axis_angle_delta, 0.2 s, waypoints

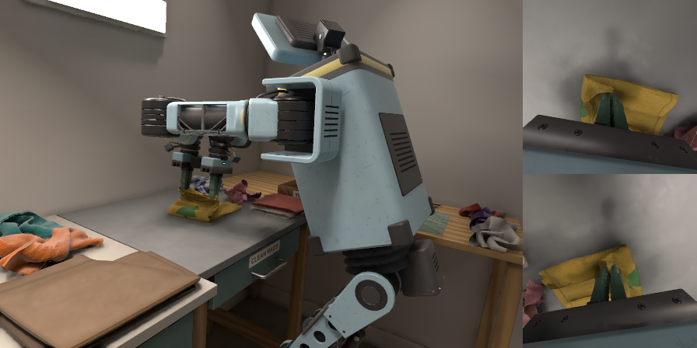R 403 112 902, -2 14 -99, -6 99 14, 6. L 530 122 901, -2 15 -99, 7 -99 -15, 2. Base. Camera -325 909 1192, 55 -81 -19, -82 -57 7

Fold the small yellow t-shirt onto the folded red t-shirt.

right position: 0.0 -1.3 0.3; rotation: 0.93 0.15 0.33 2.5; gripper: 0.5
left position: 0.0 -1.1 0.3; rotation: 0.94 0.06 0.35 2.3; gripper: 0.3
base: 0.0 0.0 0.0
